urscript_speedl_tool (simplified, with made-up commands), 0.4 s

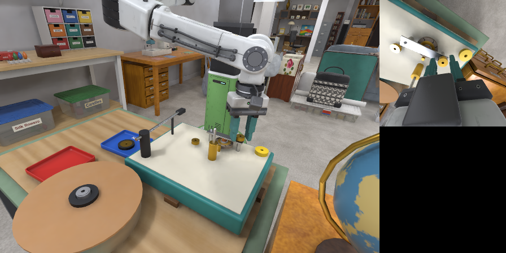R 156 285 486, 0 100 0, 100 0 10, 34. Base. Camera 1208, 2 47 88, 100 -4 0

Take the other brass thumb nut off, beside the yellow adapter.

speedl(in_tool([0.001, 0.000, 0.002, 0.00, 0.00, -1.46]), a=5)
rq_move(255)
set_base([0.000, 0.000, 0.000])
